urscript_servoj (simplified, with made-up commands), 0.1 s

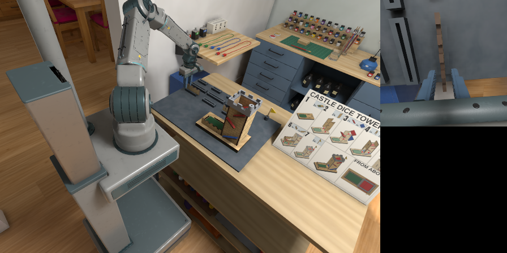R joints -55 59 -42 92 50 49 77, 560 254 49, 0 0 -100, -100 -9 0, 26. Torso joints 560. Base. Camera -187 -489 754, 52 48 -71, 73 -67 9
servoj([-0.9552, 1.0314, -0.7379, 1.6051, 0.8660, 0.8609, 1.3491])
rq_move(194)
set_torso([0.560])
set_base([0.000, 0.000, 0.0000])

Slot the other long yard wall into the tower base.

servoj([-0.9550, 1.0314, -0.7373, 1.6061, 0.8663, 0.8597, 1.3485])
set_base([0.000, 0.000, -0.0001])
